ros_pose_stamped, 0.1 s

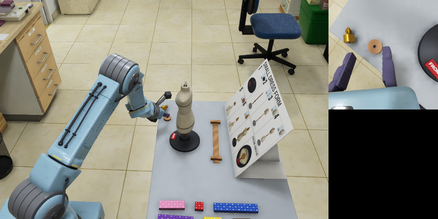R 648 -288 61, 53 -52 -67, -70 -71 0, 50. Base. Camera -355 -374 971, 75 7 -66, 7 -100 -3
pose: {position: {x: 0.6476, y: -0.2885, z: 0.0609}, orientation: {x: 0.844, y: -0.348, z: 0.377, w: 0.155}}
gripper: {position: 0.0496}
base: {forward: 0.0000, left: 0.0000, turn_left: 0.000}

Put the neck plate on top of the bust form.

pose: {position: {x: 0.6561, y: -0.2938, z: 0.0479}, orientation: {x: 0.845, y: -0.347, z: 0.377, w: 0.154}}
gripper: {position: 0.0456}
base: {forward: 0.0001, left: 0.0000, turn_left: 0.000}
